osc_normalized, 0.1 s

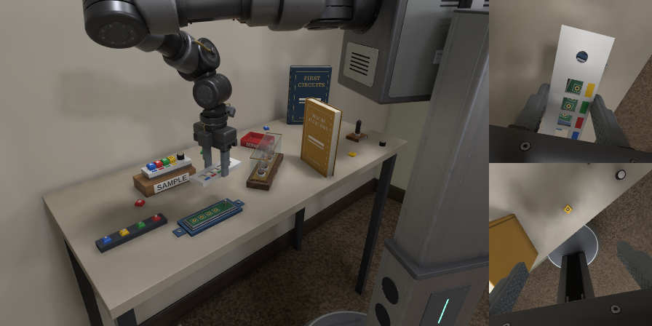R 378 -78 283, 0 0 -100, 0 -100 0, 110. L 193 463 124, 0 -1 -100, -80 -60 0, 50. Camera -578 568 541, 86 -20 -46, -23 -97 0

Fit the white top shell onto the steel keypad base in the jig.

[0.000, 0.000, 0.000, 0.000, 0.000, 0.000, -1.00, -0.053, 0.043, -0.112, 0.015, 0.003, -0.054, 0.27]
